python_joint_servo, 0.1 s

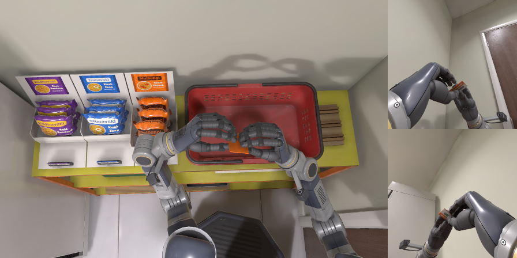R joints -2 34 -35 106 134 -23 -53, 361 135 1220, -20 96 20, 42 -10 90, 0, tips 15 39 124, 21 53 125, 4 51 125, -12 47 121, -28 50 109. L joints 32 35 5 116 117 -73 0, 359 172 1226, 6 -100 -4, -42 1 -91, 18, tips 15 -30 124, 21 -63 126, 4 -63 125, -12 -64 121, -28 -66 109. Torso joints 495. Base. Camera 149 215 2061, 26 5 -96, 21 -98 0
right.servo_j([-0.033, 0.598, -0.619, 1.848, 2.339, -0.403, -0.928])
right.gripper.move(0.000)
right.move_thumb(0.015, 0.039, 0.124)
right.move_index(0.021, 0.053, 0.125)
right.move_middle(0.004, 0.051, 0.125)
right.move_ring(-0.012, 0.047, 0.121)
right.move_little(-0.028, 0.050, 0.109)
left.servo_j([0.560, 0.602, 0.088, 2.019, 2.047, -1.274, -0.005])
left.gripper.move(0.018)
left.move_thumb(0.015, -0.030, 0.124)
left.move_index(0.021, -0.063, 0.126)
left.move_middle(0.004, -0.063, 0.125)
left.move_ring(-0.012, -0.064, 0.121)
left.move_little(-0.028, -0.066, 0.109)
torso.move(0.495)
base.move(0.000, 0.000, 0.000)

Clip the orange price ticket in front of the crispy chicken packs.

right.move_thumb(0.015, 0.047, 0.121)
right.move_index(0.021, 0.048, 0.123)
right.move_middle(0.004, 0.049, 0.124)
right.move_ring(-0.012, 0.046, 0.120)
left.servo_j([0.558, 0.598, 0.087, 2.023, 2.046, -1.273, -0.006])
left.move_thumb(0.015, -0.030, 0.125)
left.move_index(0.021, -0.064, 0.126)
